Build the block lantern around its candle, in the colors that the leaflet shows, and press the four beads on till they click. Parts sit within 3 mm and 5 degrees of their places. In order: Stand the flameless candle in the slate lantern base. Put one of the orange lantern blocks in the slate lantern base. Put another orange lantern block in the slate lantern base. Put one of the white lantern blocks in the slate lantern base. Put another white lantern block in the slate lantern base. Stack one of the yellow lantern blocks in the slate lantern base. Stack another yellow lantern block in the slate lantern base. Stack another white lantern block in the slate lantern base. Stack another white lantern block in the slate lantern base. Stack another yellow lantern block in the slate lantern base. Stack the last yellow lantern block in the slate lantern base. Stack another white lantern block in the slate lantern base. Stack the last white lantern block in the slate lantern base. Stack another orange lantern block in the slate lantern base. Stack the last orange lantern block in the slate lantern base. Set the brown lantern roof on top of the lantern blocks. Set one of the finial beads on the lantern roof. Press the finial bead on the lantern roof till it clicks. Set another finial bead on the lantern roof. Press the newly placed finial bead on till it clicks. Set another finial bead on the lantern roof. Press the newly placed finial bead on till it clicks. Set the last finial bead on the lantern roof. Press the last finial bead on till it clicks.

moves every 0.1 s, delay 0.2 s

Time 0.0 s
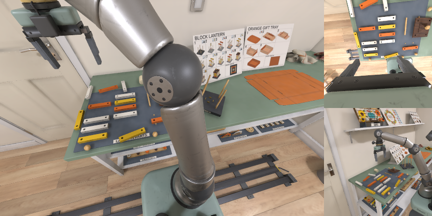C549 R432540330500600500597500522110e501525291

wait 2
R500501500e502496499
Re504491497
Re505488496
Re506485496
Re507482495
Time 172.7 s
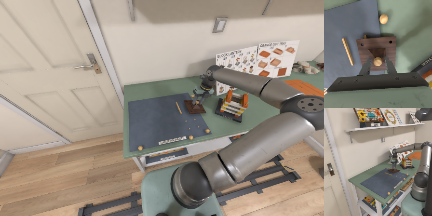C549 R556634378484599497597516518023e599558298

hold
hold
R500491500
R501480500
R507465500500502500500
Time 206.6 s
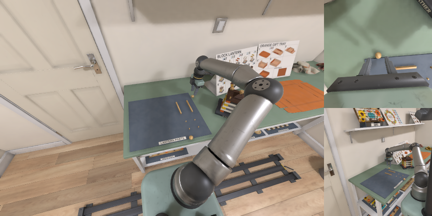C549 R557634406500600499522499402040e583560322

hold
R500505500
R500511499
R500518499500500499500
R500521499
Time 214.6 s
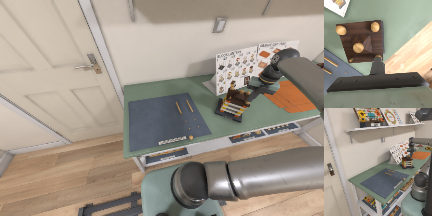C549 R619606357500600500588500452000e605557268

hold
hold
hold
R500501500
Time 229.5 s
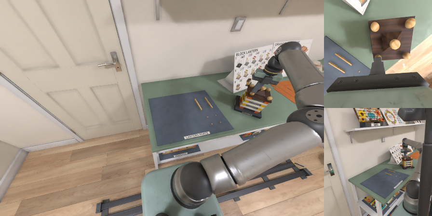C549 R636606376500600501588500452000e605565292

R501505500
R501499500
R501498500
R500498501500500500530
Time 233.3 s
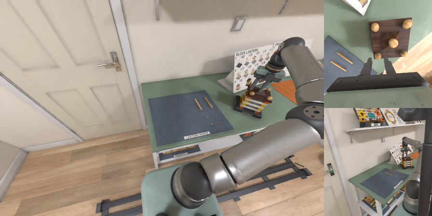C549 R635597375500600500588500452035e601559293

R467463465e477462461
R468469468e480471465
R477478476
R486487486
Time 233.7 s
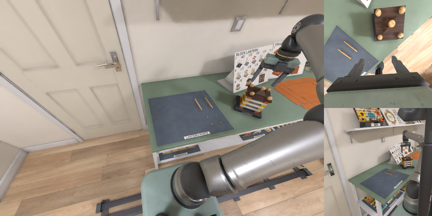C549 R622579362501600500588499452080e593545277

R494495494
hold
hold
hold
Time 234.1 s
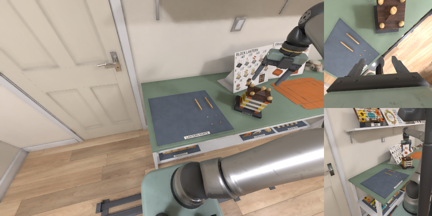C549 R616574356501600500588500452080e591542274

hold
hold
hold
hold
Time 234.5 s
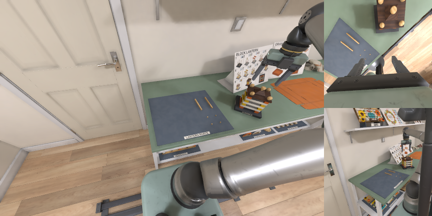C549 R617574356500600500588500452080e591542274

hold
hold
hold
hold
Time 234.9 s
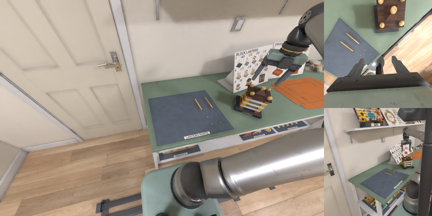C549 R617574356500600500588500452080e591542274

done
